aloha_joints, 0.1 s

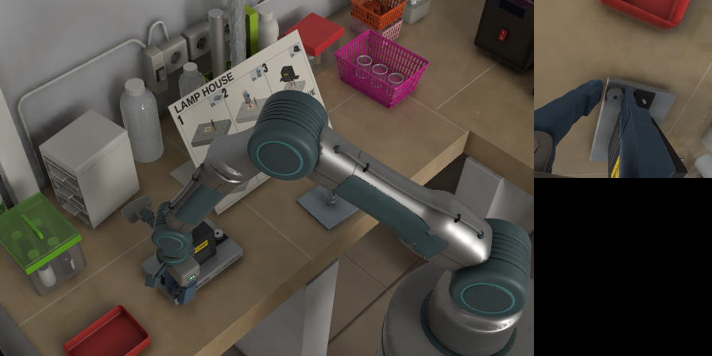R joints -37 53 97 -12 22 132, 527 350 43, 16 2 -99, 98 9 16, 32. Torso joints 261. Camera -258 677 1328, 53 -39 -75, -60 -80 0
[-0.646, 0.928, 1.691, -0.210, 0.388, 2.309, 0.36, 0.261]

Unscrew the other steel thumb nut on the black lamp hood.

[-0.645, 0.929, 1.688, -0.209, 0.390, 2.307, 0.36, 0.261]
